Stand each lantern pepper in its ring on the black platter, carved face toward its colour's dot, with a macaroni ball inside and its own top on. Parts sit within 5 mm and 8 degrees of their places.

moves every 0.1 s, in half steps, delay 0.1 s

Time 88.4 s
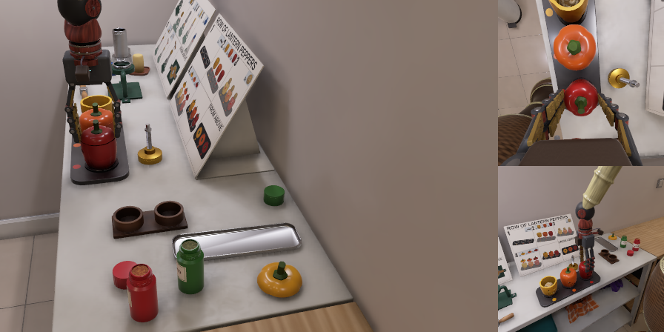C531 R415635500500600500598500520072e379481448

R499500497
hold
hold
hold
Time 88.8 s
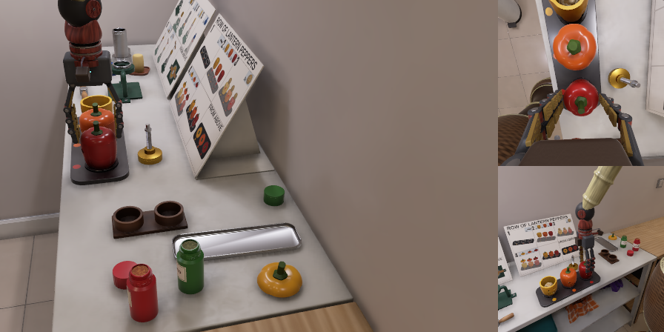C531 R415636500500600500598500520085e379482449

hold
hold
hold
R502478494500500500509
R508460490
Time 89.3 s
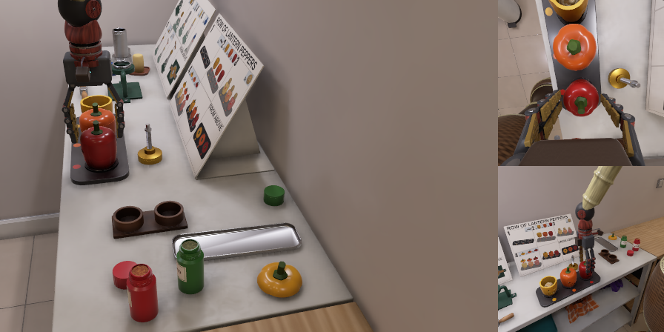C531 R415635500500600500598500520085e379481448

R521454478
R535464461
R556476443
R575484431501502498500
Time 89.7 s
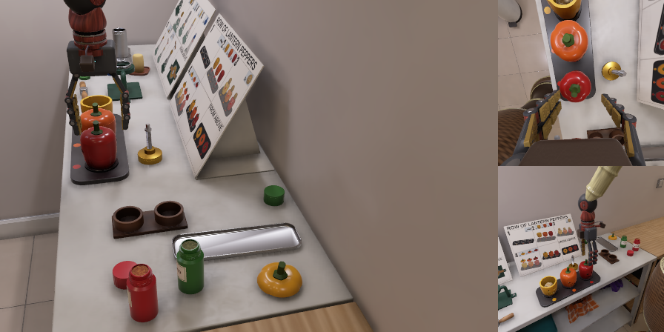C531 R424627491500600500598500520094e380477441

R584492424
R586498420498502499500
R586504420498502499500
R586506420
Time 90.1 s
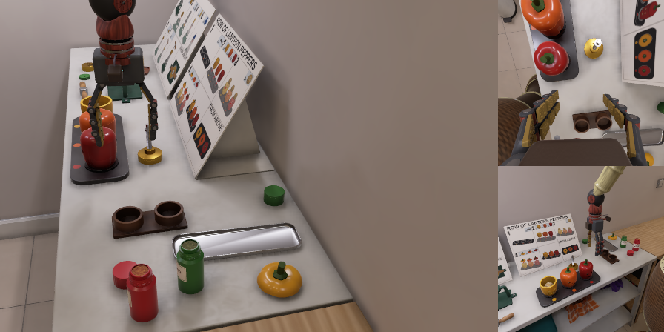C531 R440627477499600501598501519094e388478434

R586506420499504497500
R586506420
R586506420499504497500
R586506420499504497500
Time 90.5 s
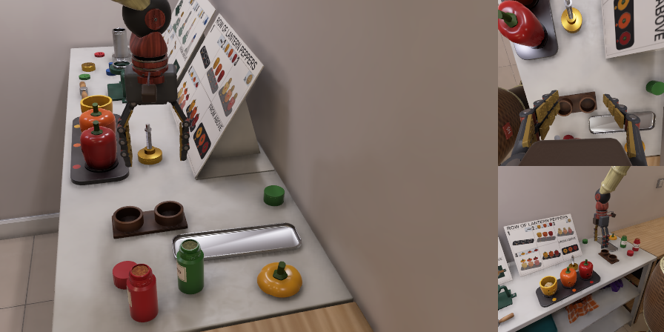C531 R458629461499600501599501516094e398481427

R586508420
R586508420499504497500
R586508420
R586506420499504497500
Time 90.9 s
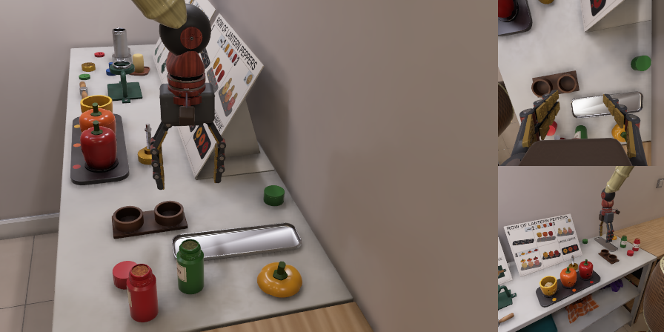C531 R476631445499600501599500514094e408485421

R586506420
R586506420497504497500
R586508420
R585510422498502499500
